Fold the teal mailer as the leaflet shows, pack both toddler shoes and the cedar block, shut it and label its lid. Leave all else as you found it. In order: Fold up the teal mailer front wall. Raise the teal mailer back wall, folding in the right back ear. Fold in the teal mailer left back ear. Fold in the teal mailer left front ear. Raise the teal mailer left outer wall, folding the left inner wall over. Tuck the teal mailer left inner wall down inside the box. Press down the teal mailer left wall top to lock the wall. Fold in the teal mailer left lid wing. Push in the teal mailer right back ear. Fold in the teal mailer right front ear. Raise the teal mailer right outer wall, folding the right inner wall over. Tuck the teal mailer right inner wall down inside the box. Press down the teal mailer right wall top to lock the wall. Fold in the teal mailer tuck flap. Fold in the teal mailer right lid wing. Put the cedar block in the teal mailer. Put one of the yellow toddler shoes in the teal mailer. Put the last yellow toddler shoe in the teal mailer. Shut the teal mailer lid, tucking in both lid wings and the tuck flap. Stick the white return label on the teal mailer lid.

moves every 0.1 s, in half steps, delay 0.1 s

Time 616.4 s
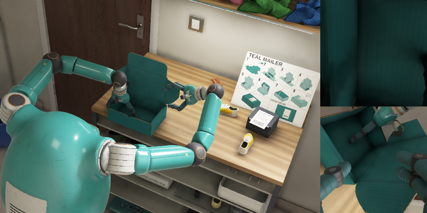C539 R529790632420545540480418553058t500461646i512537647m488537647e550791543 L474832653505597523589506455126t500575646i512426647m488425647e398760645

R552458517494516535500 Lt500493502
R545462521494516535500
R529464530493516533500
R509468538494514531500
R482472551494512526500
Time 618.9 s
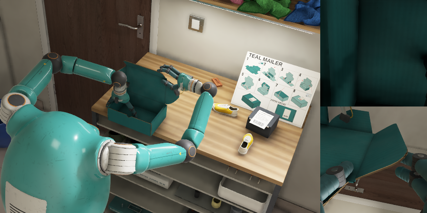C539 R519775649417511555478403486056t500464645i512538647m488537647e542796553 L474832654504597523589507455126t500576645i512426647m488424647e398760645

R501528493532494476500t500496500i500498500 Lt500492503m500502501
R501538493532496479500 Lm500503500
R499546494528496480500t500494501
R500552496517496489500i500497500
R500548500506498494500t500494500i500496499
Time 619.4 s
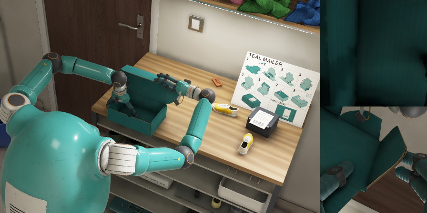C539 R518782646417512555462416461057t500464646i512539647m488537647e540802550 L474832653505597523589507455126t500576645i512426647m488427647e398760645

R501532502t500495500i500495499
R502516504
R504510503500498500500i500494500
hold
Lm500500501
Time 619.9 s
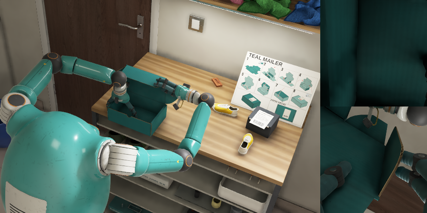C539 R518786645417512555461417459060t500461646i512539647m488537647e539805549 L474832653505597523589506455126t500576645i512426647m488427647e398760645

Ri500494499
R505506502t500492499i500499499m500505500 Lm500500501
R508502494t500491499i500500499
R517498482t500491499i500501499 Lm500501500
R537498467501504497500t500494500
R553502456503510496500t500497500i500499500
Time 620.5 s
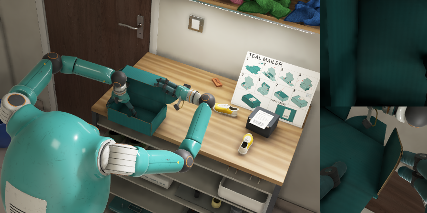C539 R519786644417512555461417459070t500454645i512541646m488541647e540806547 L474832653505597523589506455126t500576645i512426647m488425647e398760645

R563504448502512495500t500501500i500497500m500499500 Lm500501500
R566504449502512495500t500509500i500496500m500495499
R566504454504512495500t500502501i500502501m500501500
R563504473503510496500t500503500m500502500
R555504514501506497500i500503500
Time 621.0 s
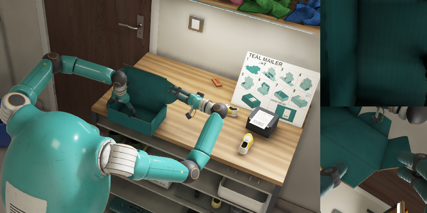C539 R535786631424514564453420462066t500456645i512539646m488539646e545808534 L474832653505597523589506455126t500576645i512426647m488426646e398760645

R542504550t500501500m500501500
R520506564
R499504557
R471504543e491498521
R453502523e490518498
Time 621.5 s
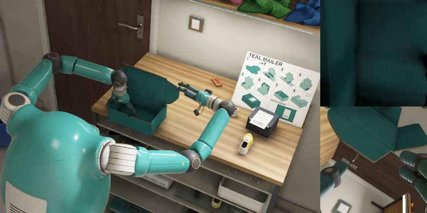C539 R543787640426514565452421462068t500456645i512542646m488542646e546800544 L474832653505597523589506455126t500576645i512426647m488426646e398760645

R451502492e493534474
R458502468
R462506454
R458506455
R451506463t500501500 Lm500500501
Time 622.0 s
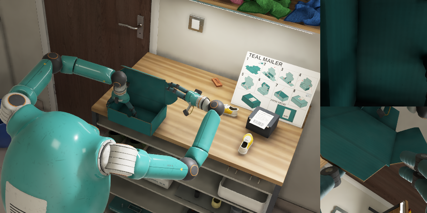C539 R531787637426515566451421463069t500456645i512542646m488542646e544808537 L474832653505597523589506455126t500576645i512426647m488426646e398760645

R444504476
R440502494t500504500
R438502511
R443500528t500505500
R451498540t500505500 Lm500503501
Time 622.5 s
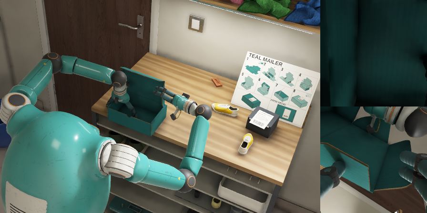C539 R517787632427515566451421463071t500454645i512542646m488542646e541815531 L474832653505597523589506455126t500576645i512426647m488424646e398760645

R462498548t500505500
R479502541t500504500
R508500507 Lm500502500
R529498473498500501500t500501500
R542498460496500502500 Lt500492503
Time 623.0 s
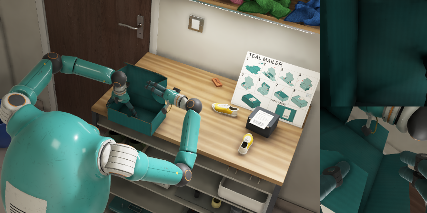C539 R509787639426514566451421463065t500460645i512542646m488542646e539815537 L474832654505597523589506455126t500576645i512426647m488426647e398760645

R545500458492500502500t500499500
R547504461480498506500t500498500
R551506464471496509500
R554508465466496509500t500498500e534460479
R554508465465496507500 Lm500499500
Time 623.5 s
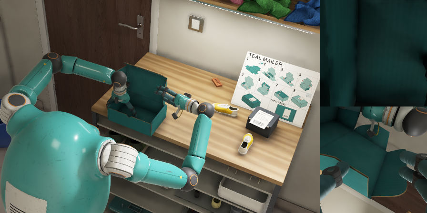C539 R521787628425520563455415473066t500459645i512542646m488542646e545811529 L474832653505597523589506455126t500576645i512426647m488427647e398760645

R553508463465496507500
R553510463466496509500t500499500
R554510465466496509500
R554510465466496509500
R552508466468498508500
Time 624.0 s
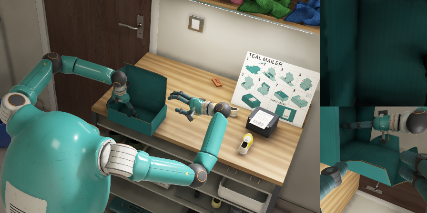C539 R535790618421532552462407500068t500457645i512542646m488542646e552801526 L474832653505597523589506455126t500576645i512426647m488425646e398760645

R546508471472498506500
R527504483481498503500
Lm500502501
hold
hold
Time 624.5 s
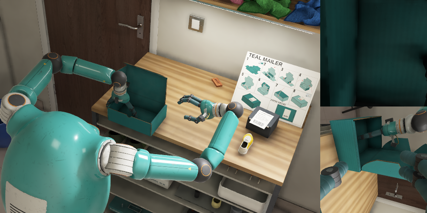C539 R544791611418538543467408518068t500457645i512542646m488542646e555794526 L474832653505597523589506455126t500576645i512426647m488425646e398760645

hold
hold
R502504504
hold
R502504504
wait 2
R508502464493500488500t500502500i500498500m500498500 L500520504502500508500
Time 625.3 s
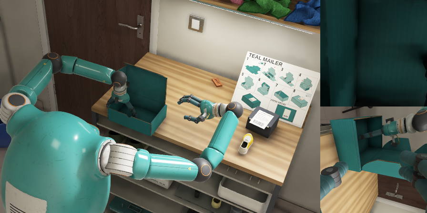C539 R544791611418538543466408518068t500457645i512542646m488542646e555794527 L474832653505597523589506455126t500576645i512426647m488426647e398760645

R517502425487502475500t500505500i500495500m500495500 L506520511500500504500
R521500407485502467500 L511520526
R520502410483502468500t500505500i500495500m500495500 L519518540504498507500
R518502411483502468500t500501500i500499500m500499500e515454413 L523516551
R517504414483502468500t500508499i500494499m500494499e512434403 L523516556
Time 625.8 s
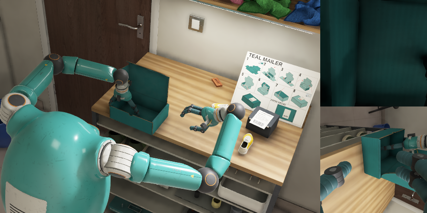C539 R548792591431561539446421529057t500462645i512537646m488537646e559789510 L478832658507597522589504454126t500576645i512426647m488426647e400761645

R516502412483500468500t500502500i500497500m500497500e505430407 L521516557
R518502411484500470500t500508499i500494500m500494500 L520516555
R519504413484502470500t500499501i500500501m500500501 L518516547
R519504413483502468500e482438415 L514514538
R517502412483500468500m500502500e479448427 L505498522t500491503m500500499
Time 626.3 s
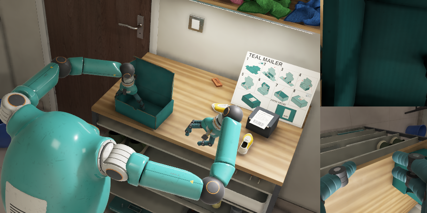C539 R554793566453583530427445540048t500467645i512533647m488533647e559774486 L484832671506597522588505454126t500576645i512426647m488427647e407763642

R516502415483500468500t500498500i500501500e477470435 L498478508
R517504412484502470500e473480437 L492450498m500499500
R517506412484502470500 L487434484t500503499
R516502410484500470500 L485414481t500506498
R516510410481502469500 L478432476t500506498
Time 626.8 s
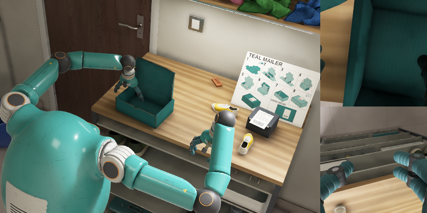C539 R559794539483597516415477547052t500465646i512534647m488534646e551769466 L482818670504597524589508455126t500571647i512426647m488426647e406755642

R517506414483502468500e452452423 L475424479
R516504419485502472500e447432417 L467426477499500498500t500502499
R509498441489500479500e459446440 L448444471495500498500
R503496471 L431450469492498498500
L417472467490498498500
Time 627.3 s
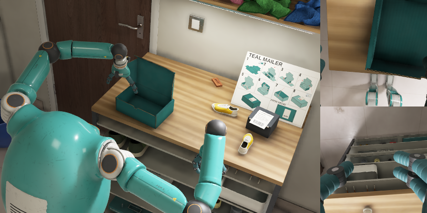C539 R563794523503600507413499550052t500465646i512534647m488534646e542763453 L472801664505597522589506455126t500575645i512426647m488426647e396746644

L410478467488500499500
L406474464488500499500
L405474462490498498500
L405474462490498498500
L406474464490500498500
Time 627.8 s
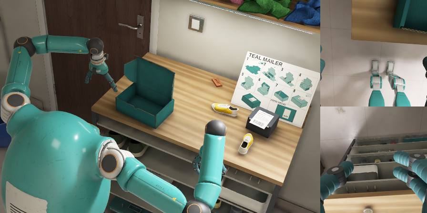C539 R563794523503600507413499550052t500465646i512534647m488534646e542763453 L447794654507599515590500455126t500575645i512426647m488426647e371741645

L407474466490500498500
L406474464488498499500
L406474464488498499500
L406474464490500498500
R500500500 L406474464490500498500
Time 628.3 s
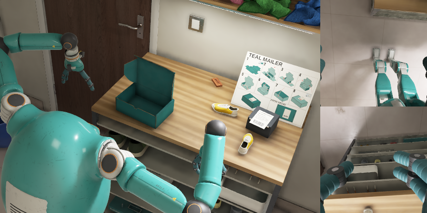C539 R563794523503600507413499550052t500465646i512534647m488534646e542763453 L422786644509599506590495456126t500575645i512426647m488426647e345738638

L408474463489500497500
L408472463489500497500
L414474466490498498500
L446484479
L480496492496500502500
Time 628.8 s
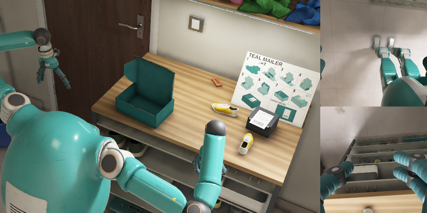C539 R563794523503600507413499550052t500465646i512534647m488534646e542763453 L398779635512599498590489458126t500575645i512426647m488426647e321735619

hold
hold
R500500500499500498500
hold
L500500500
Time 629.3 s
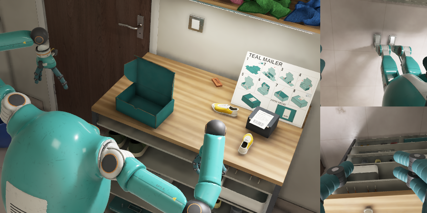C539 R563794523504600506413500550052t500465646i512534647m488534646e542763453 L397779634511599497590489458126t500575645i512426647m488426647e320735617

L499500498
hold
hold
hold
B501499503
B504497510
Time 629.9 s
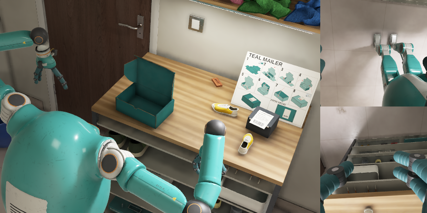C539 R563794523504600506413500550052t500465646i512534647m488534646e542763453 L397779634511599497590489458126t500575645i512426647m488426647e319735617

B508493521
B512489533
B516486544
B520483553
B523480561
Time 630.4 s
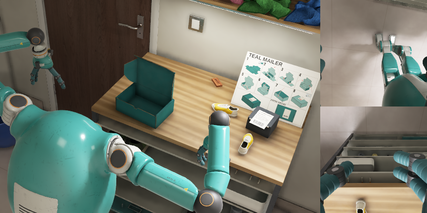C539 R569794538503600506409500542052t500465646i512534647m488534646e555763466 L394779633511599499593489466126t500575645i512426647m488426647e318735609

B526478568
B528477573
B530477577
B531476579
B531476579
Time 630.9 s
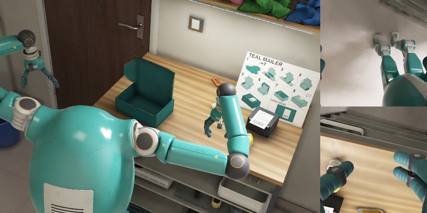C539 R579795582501600507402500517052t500465646i512534647m488534646e583763510 L385779630511599501599489491126t500575645i512426647m488426647e318735587

B530476578
B528477575
B526478571
L498500500 B524480564
B522482556
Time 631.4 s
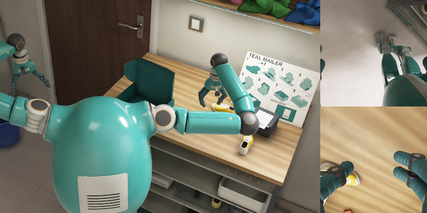C539 R576795633499600507401500489052t500465646i512534647m488534646e601763565 L376779624510599504598489519126t500575645i512426647m488426647e324735564

B518485547
B514488538
B509492527
B505495515
hold
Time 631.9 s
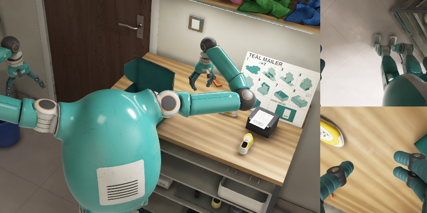C539 R568795662498600506404500473052t500465646i512534647m488534646e603763598 L372779620509599506593489535126t500575645i512426647m488426647e330735552

hold
hold
hold
hold
hold
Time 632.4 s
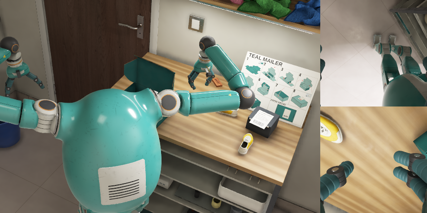C539 R567794662498600507404500472052t500465646i512534647m488534646e603763599 L372779619509599506593489536126t500575645i512426647m488426647e331735551

Re500514506
Re498528512
R502500501e497536516
R503502499e496542518
Re494532517
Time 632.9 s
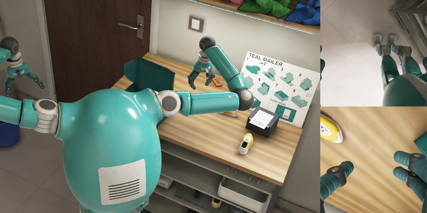C539 R567795663498600506404500472052t500465646i512534647m488534646e603768601 L372780619509599505593489536126t500575645i512426647m488426647e331735552

hold
hold
hold
hold
hold
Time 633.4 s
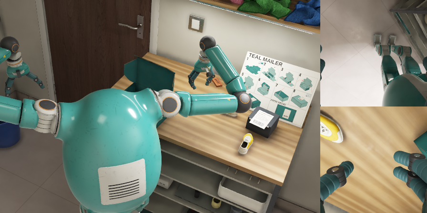C539 R567794663498600507404500472052t500465646i512534647m488534646e602772603 L372779619509599506593489536126t500575645i512426647m488426647e331735551

R513510532e499482510
R525520563e497470522
R531524578
R531524578
R529522577
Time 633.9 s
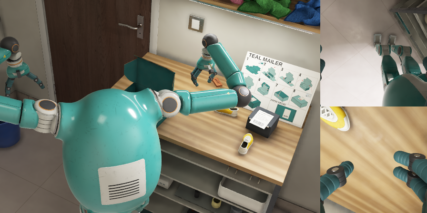C539 R572799675498600506404500472052t500465646i512534647m488534646e602767607 L372779619509599506593489536126t500575645i512426647m488426647e331735551

R529522577
R529522577
R530522575
R530520569
R526518561502502501500
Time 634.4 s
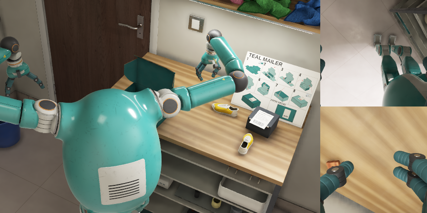C539 R580805695498600506404500472052t500465646i512534647m488534646e598756618 L372779619509599506593489536126t500575645i512426647m488426647e331735551

R521514545
R520506528
R521504520e496500511
R518504521e506540515
R513510523502500501500e507556517
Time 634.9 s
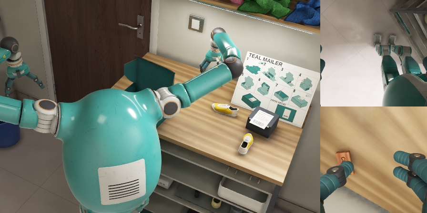C539 R586807704498600507404500472052t500465646i512534647m488534646e592744626 L372779619509599506593489536126t500575645i512426647m488426647e331735551

R518512529
R528512537
R532516544
R535518547
R535516547
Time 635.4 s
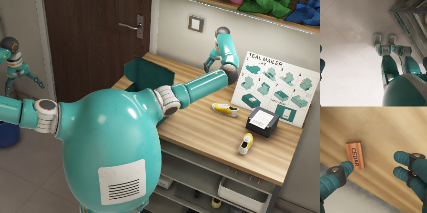C539 R592811714498600507404500472052t500465646i512534647m488534646e591759634 L372779619509599506593489536126t500575645i512426647m488426647e331735551

R534516545
R525512533
hold
R503500503
hold
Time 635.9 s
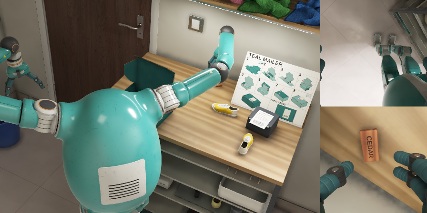C539 R598814722498600506404500472052t500465646i512534647m488534646e583765646 L372779619509599506593489536126t500575645i512426647m488426647e331735551

R500500500500502500500
hold
R499506502
R503528503502496501500
R505552504500494500500
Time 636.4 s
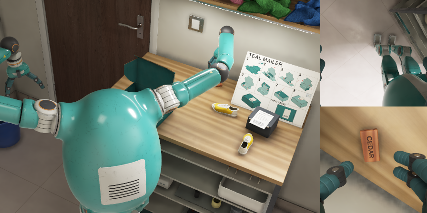C539 R598815723498600507404500472052t500465646i512534647m488534646e583765646 L372779619509599506593489536126t500575645i512426647m488426647e331735551

R506562506500494500500
R506560506500494500500
R505548504
R501540503
R501532503
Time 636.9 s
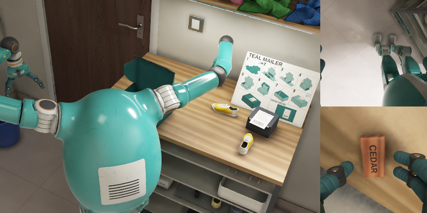C539 R600830724498600506405500468052t500465646i512534647m488534646e581772648 L372779619509599506593489536126t500575645i512426647m488426647e331735551

R500526500
R500514500
R500504500
hold
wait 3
R501498498
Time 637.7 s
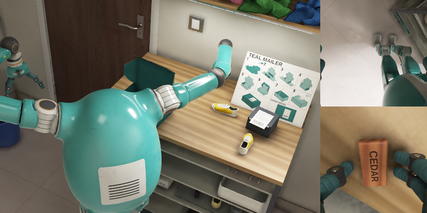C539 R600834724498600507405500468052t500465646i512534647m488534646e580774648 L372779619509599506593489536126t500575645i512426647m488426647e331735551

R501496496
hold
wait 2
Rt500505500i500495500m500495500
hold
Rt500505500i500495500m500495500
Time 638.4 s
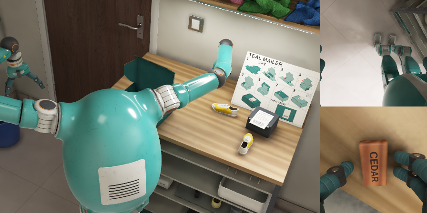C539 R600834723498600506405500468051t500465646i512533647m488533646e581774647 L372779619509599506593489536126t500575645i512426647m488426647e331735551

Rt500505500i500495500m500495500
Rt500505500i500495500m500495500
Rt500505500i500495500m500495500
Rt500505500i500495500m500495500
Rt500505500i500495500m500495500
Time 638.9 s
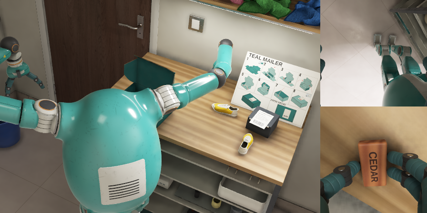C539 R600834723498600507405500468033t500474646i512525647m488525647e581774647 L372779619509599506593489536126t500575645i512426647m488426647e331735551

Rt500501500i500499500m500499500
R500502500t500506498i500496499m500497499
R500504500t500511496i500492497m500493497
Rt500514495i500489497m500490497
R500504500i500490497
Rt500513496i500489497
R500504500m500490498
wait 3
R500502500
hold
hold
R500492500
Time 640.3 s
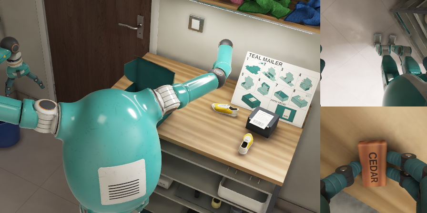C539 R600834723498600507405500468030t500476645i512523647m488523646e581774647 L372779619509599506593489536126t500575645i512426647m488426647e331735551

R499478497
R491458489
R483446475
R478438465
R473436461500498500500
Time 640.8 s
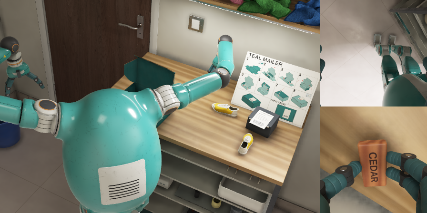C539 R597825720498600507405500468030t500476645i512523647m488523647e585770643 L372779619509599506593489536126t500575645i512426647m488426647e331735551

R467440453
R463448448
R467462453e522432453
R476476465e508436465
R482482471e503444472
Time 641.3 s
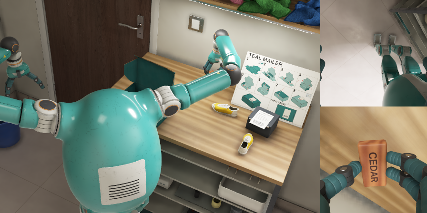C539 R589811708498600507406501467030t500476645i512523647m488523647e593756630 L372779619509599506593489536126t500575645i512426647m488426647e331735551

R478490472e501462477
R477482473500498500500e506484475
R478488459498502499500e519528468
R479484449498508499500e527552458
R481482443500510500500e525552456
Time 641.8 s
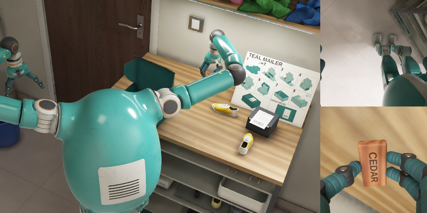C539 R584807699498600507405501469030t500476645i512523647m488523647e595750622 L372779619509599506593489536126t500575645i512426647m488426647e331735551

R478482432500512500500
R475484416499516502500
R473484405499520502500e520540435
R471484402498520499500e518510428
R471486404498518499500e514488427
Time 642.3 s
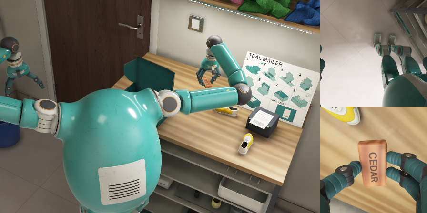C539 R578802677499600508401500483030t500476645i512523647m488523647e602764608 L372779619509599506593489536126t500575645i512426647m488426647e331735551

R470486406497518501500e510482425
R478490434497512501500e506494451
R490496473e502500482
hold
R499502502497500501500
